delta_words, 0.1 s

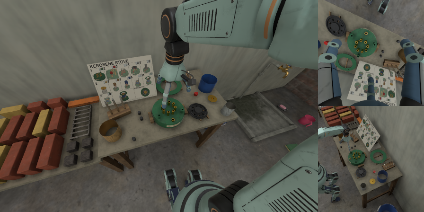R 51 363 347, 0 100 0, -99 0 -14, 142, tips 0 -82 147, 71 41 147, -71 41 147. Base. Head -8 54. Camera 692, 0 80 59, 100 0 0

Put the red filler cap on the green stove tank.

R right 2 down 1 away 2 tipaway 0 B522476508
